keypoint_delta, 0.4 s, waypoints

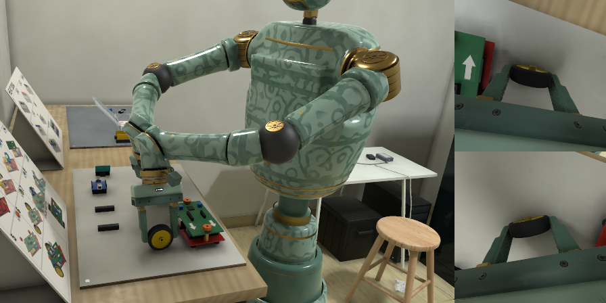R -151 517 1092, 21 93 29, 80 0 -59, 58. L -113 518 858, 15 94 -31, -91 0 -41, 59. Base. Camera 1410, 3 33 94, 100 -9 0

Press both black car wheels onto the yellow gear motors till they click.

R501500500506500494490500506 L500495499509502506491502498 B500500500
